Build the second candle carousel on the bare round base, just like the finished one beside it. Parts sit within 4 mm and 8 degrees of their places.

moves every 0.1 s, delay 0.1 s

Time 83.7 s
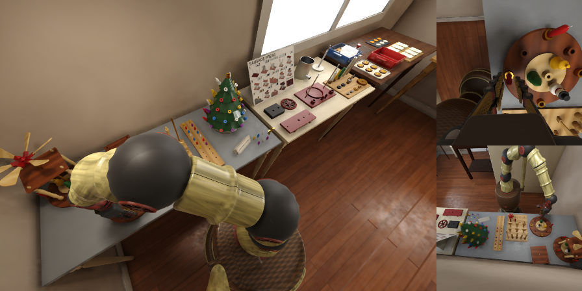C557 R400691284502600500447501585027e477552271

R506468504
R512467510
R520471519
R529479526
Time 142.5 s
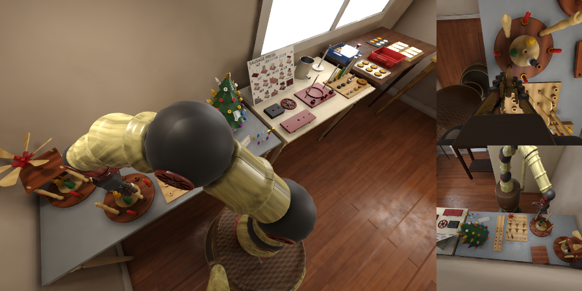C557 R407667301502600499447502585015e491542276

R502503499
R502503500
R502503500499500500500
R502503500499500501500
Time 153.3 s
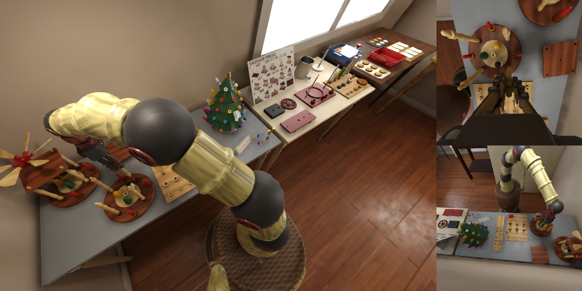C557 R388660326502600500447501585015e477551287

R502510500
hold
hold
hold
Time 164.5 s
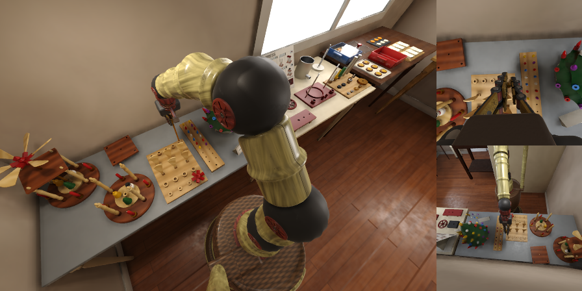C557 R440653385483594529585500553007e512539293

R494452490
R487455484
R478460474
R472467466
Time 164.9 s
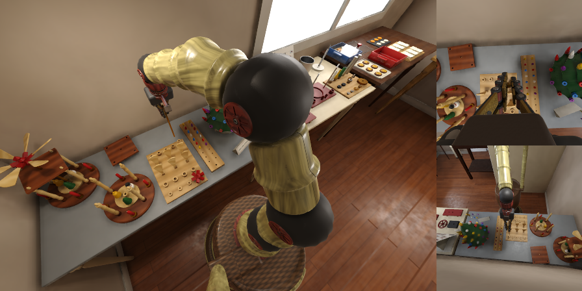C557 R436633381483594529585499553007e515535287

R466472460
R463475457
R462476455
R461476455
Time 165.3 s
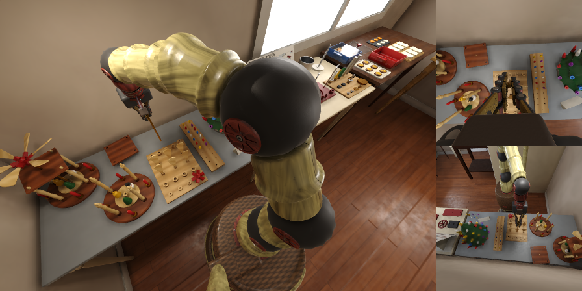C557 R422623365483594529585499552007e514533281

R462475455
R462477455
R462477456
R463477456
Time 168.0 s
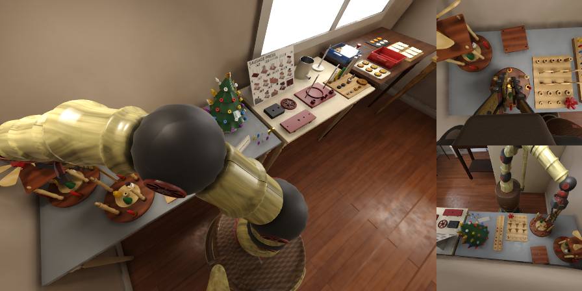C557 R378636317483594529585499553007e489541273

R509510489
R511514485499500500500
R512518483
R510516484
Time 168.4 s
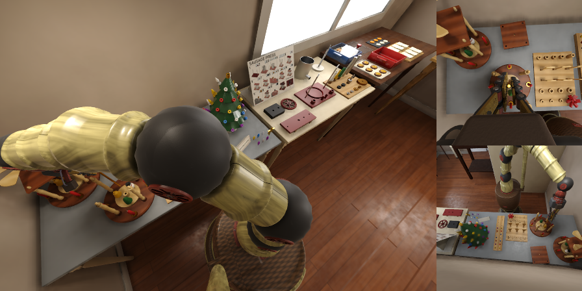C557 R381641312483594529585499553007e491540272

R508512488
R506507493
hold
hold
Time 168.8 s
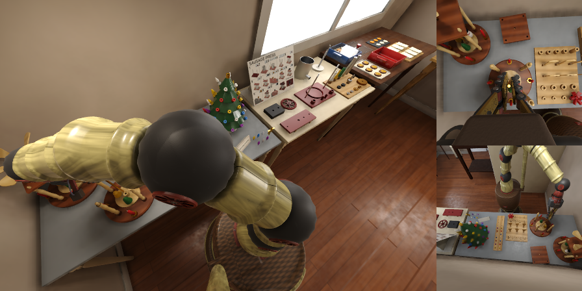C557 R384646308483594529585499553007e492541270

hold
R501498499500500501500
hold
hold
hold
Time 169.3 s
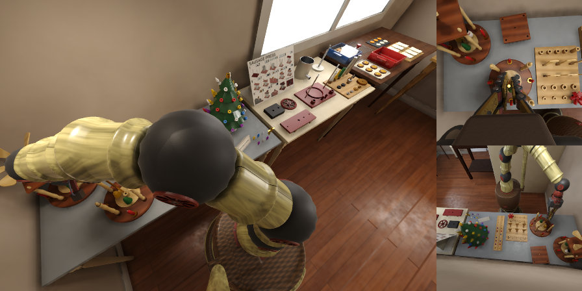C557 R384646308482594528585500553007e492540270

R502498499
R502499498
R502500497500500499500
R502501496
R502501496501500499500
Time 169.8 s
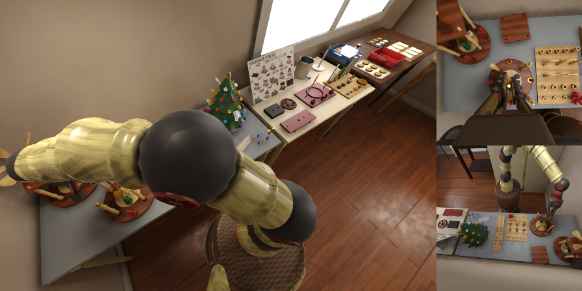C557 R384647308482594528585500553007e492540270

R502501496
R502501497
R502502498
R502503500
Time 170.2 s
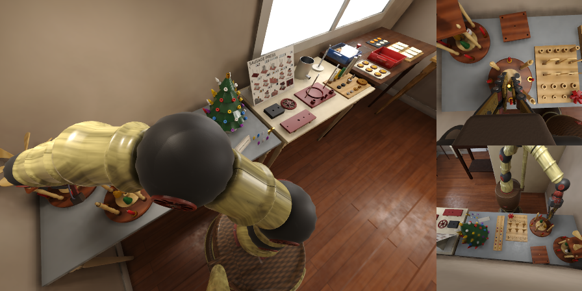C557 R384648306484594529585498553007e491541270

R501502500
R501502500
R502502499
R502503499
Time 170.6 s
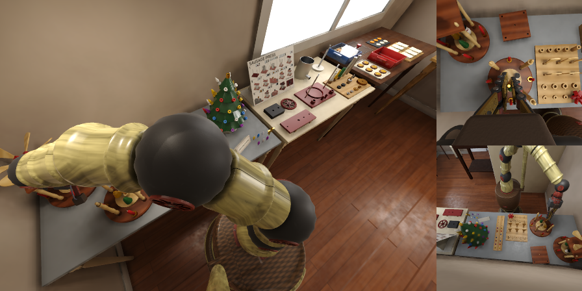C557 R384650306484594529585498553007e490541270

R503503500500500501500
R502503500
R503503500
R502502500
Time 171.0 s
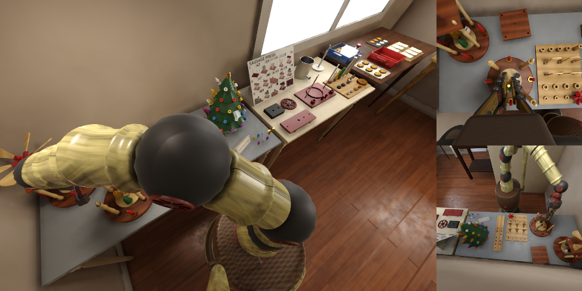C557 R385652307483594529585499553007e490542270

R502502500499500501500
R502502500
R503503500
R502502500
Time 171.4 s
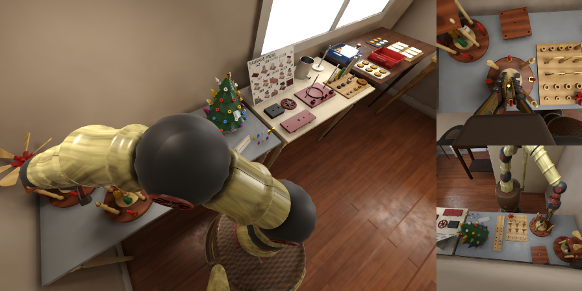C557 R385654307483594528585500553007e490542270

hold
R501498499
hold
hold
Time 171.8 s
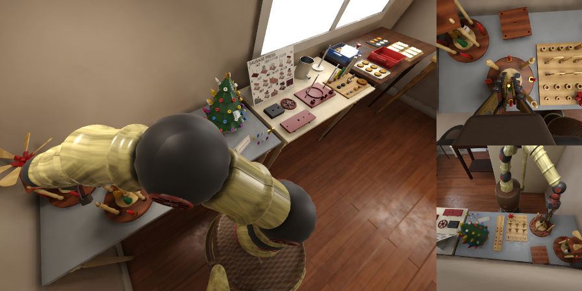C557 R385654307482594528585500553007e490542270

hold
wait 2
R501498499500500500523
hold
hold
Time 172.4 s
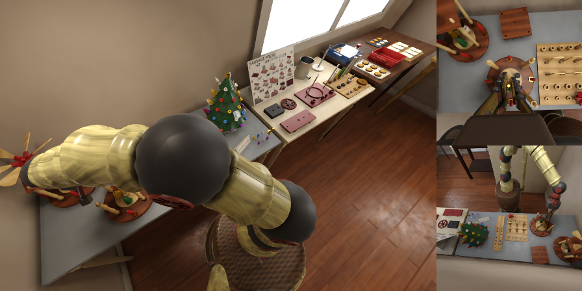C557 R385654307483594528585500553007e490542270

hold
hold
hold
hold
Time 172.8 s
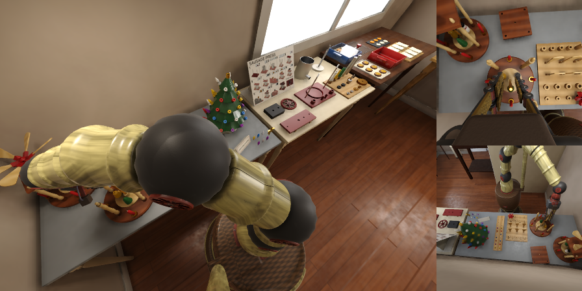C557 R385654307483594528585500553030e490542270

hold
hold
hold
R502495500
R502491500
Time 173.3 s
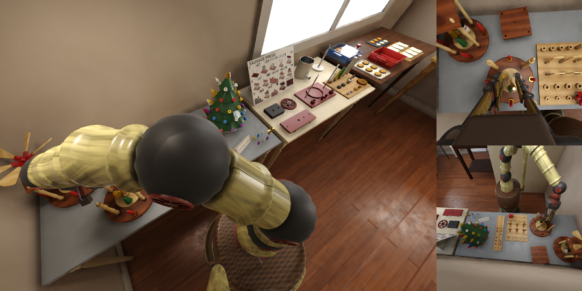C557 R385654307483594528585500553030e490542270

R502483500
R501477499
R501469499
R501465499
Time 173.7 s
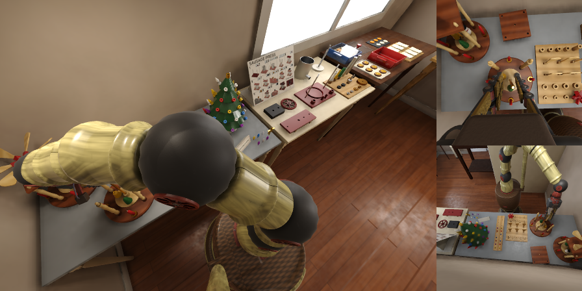C557 R385649307482594528585500553030e492540270

R501466500
R501472500
R502482500
R501489499
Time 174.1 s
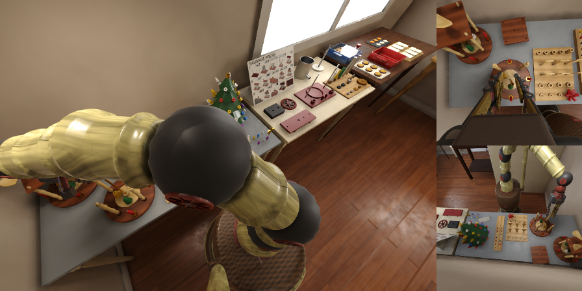C557 R385636307482594528585500553030e496538269

R501494499
hold
hold
hold
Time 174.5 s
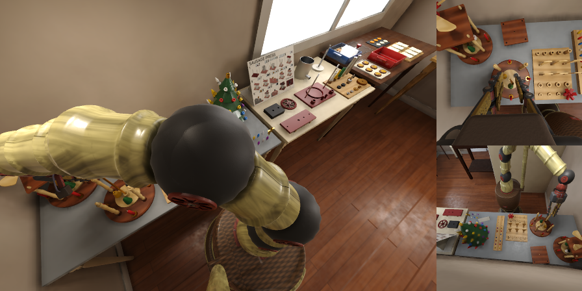C557 R385634307483594528585500553030e496537269

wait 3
R501497501
R501497504499500501497
R500501510497499503500
R499507518495499505500
R498515529492498508500
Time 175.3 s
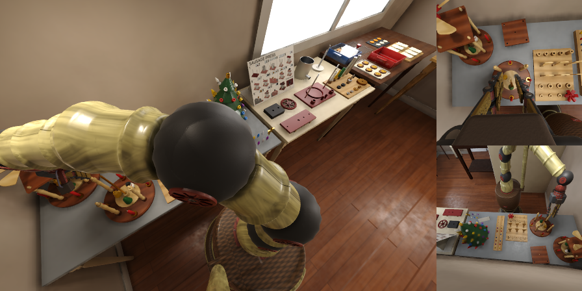C557 R384634310480595526585503553030e497537270

R496521537490498510500
R496528543488498511500
R495532546487497512500
R495535547487497513500
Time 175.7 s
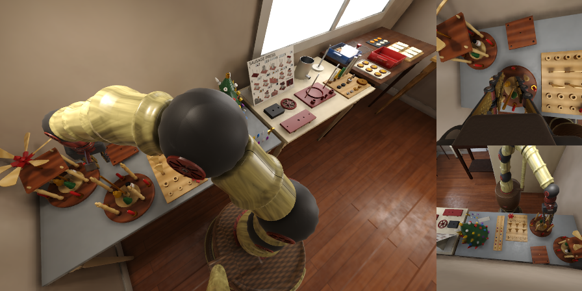C557 R382644325467594511582522553027e496539278

R495534548487498513500
R496535549487498513500
R495534550486497514500
R495535549486497514500
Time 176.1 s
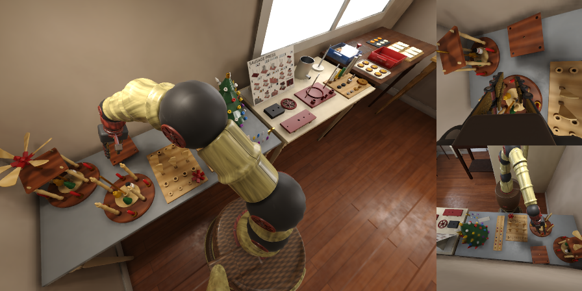C557 R380659344451587492574546550027e490548293

R495535548487497513500
R495534547487498513500
R495534546487498513500
R495533546487498513500
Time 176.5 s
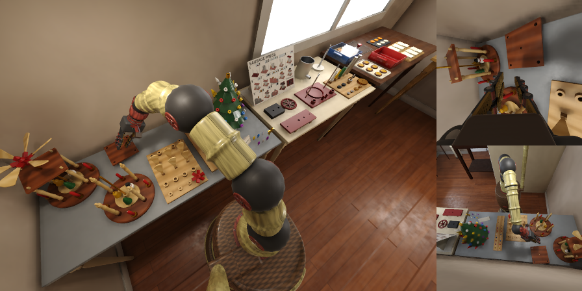C557 R377672361439576476563564543027e484565314

R495533544487498513500
R496532539488498512500
R497531532490498510500
R498525523493499508500
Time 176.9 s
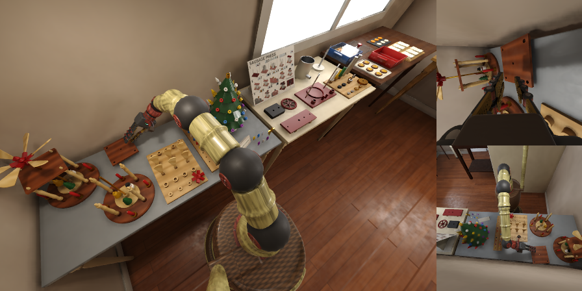C557 R375687380428557460549582530027e480589334

R499520514496500505500
R500512506498500503500
R501506501
R501501500
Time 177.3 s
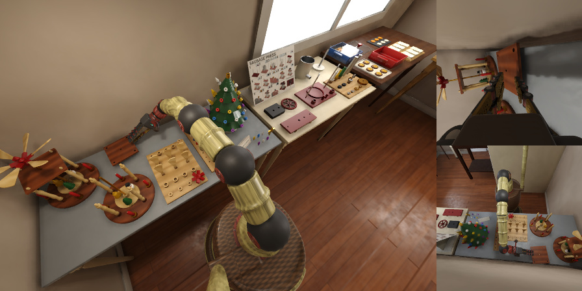C557 R374695385426550456543587525027e479605342

hold
hold
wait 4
R501499499
R501501499
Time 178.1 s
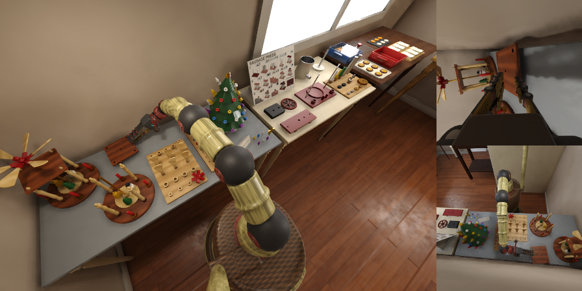C557 R374696386425550456543587525027e479606343

R500503499
R500504499
R500504499500499500500
R500504499
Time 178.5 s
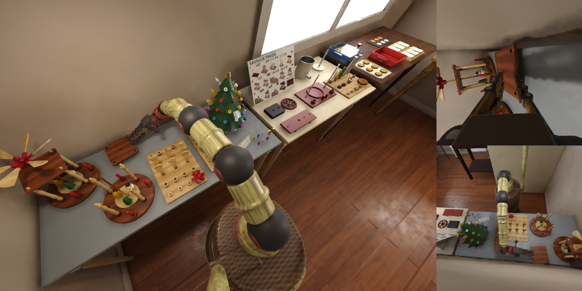C557 R374698386425550456543587525027e479607343

R500504500
R500503499
R501503499500499501500
R500504499
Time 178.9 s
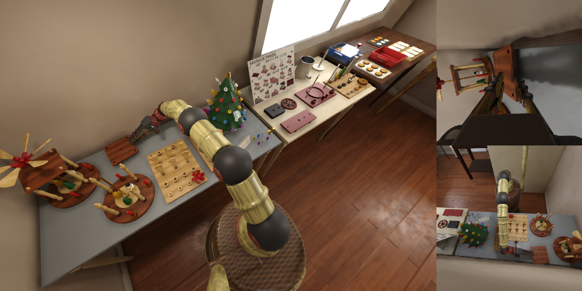C557 R373700386426550455543587526027e478610343

R500504500
R500503499
R501502498
R501502498
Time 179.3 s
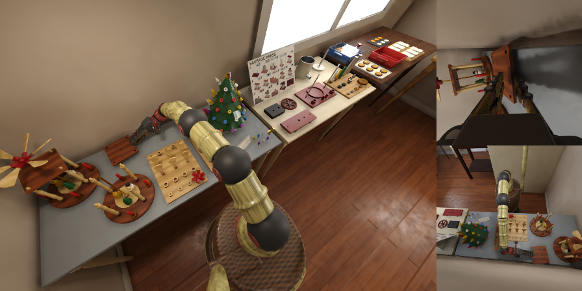C557 R373703386426550454542587526027e478612344

R501502499
R501502499
R500501499
R498499498
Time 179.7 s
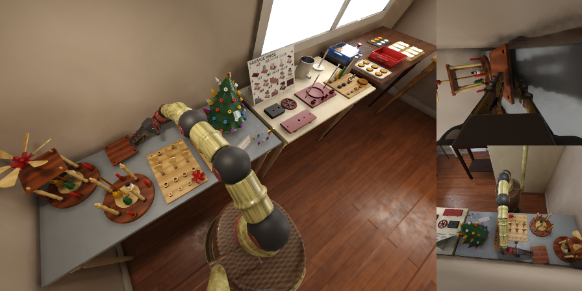C557 R373704385426550454542587526027e477614344

R497498497
R497497496
R498497497
R498497497
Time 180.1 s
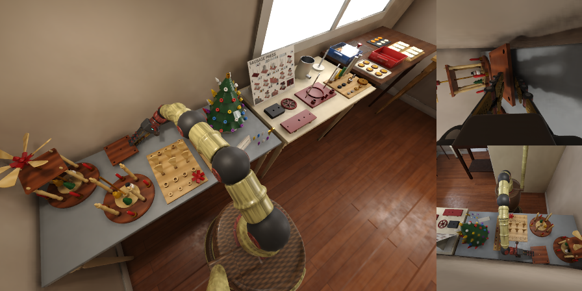C557 R371705385426550454542587526027e477614344

R498498497
hold
hold
R502497500
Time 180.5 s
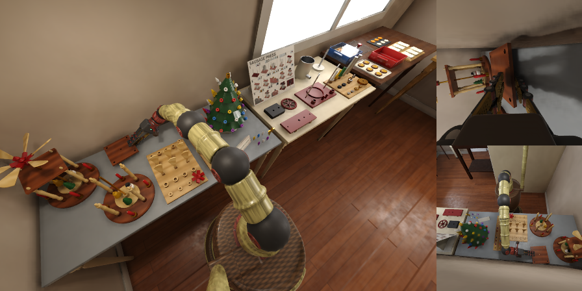C557 R370705384426550455542587526027e476614343

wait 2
R501498499500500500497
R502498499
hold
R502497500
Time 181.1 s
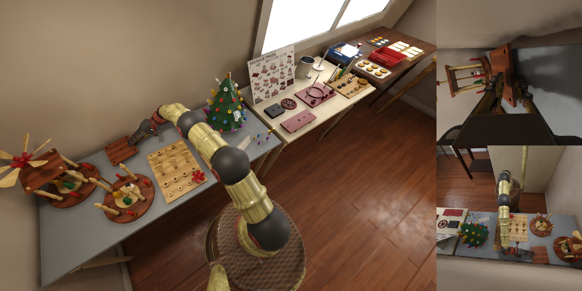C557 R370705384426550454542587526027e476614343

R502496500501500500494
R502496500501500500476
R502496499500500500500
hold
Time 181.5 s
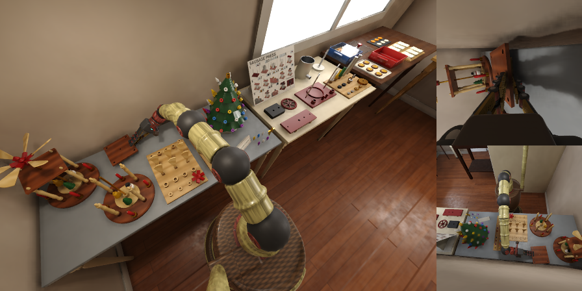C557 R371704384426550455542587527015e476613343

hold
hold
R501497499
R501495499
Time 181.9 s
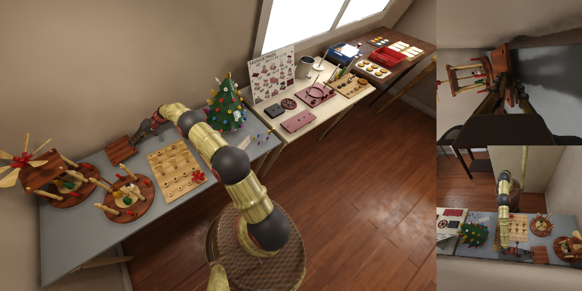C557 R371704384426549455542587526015e476614344

R500493499
R500491499
R500487498
R499484498
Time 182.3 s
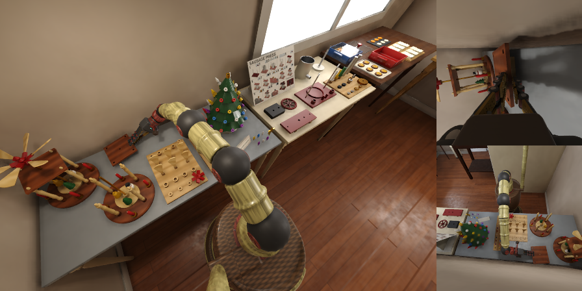C557 R370702384426549454542587526014e476613343

R498482497
R498482497
R497483497
R497483496
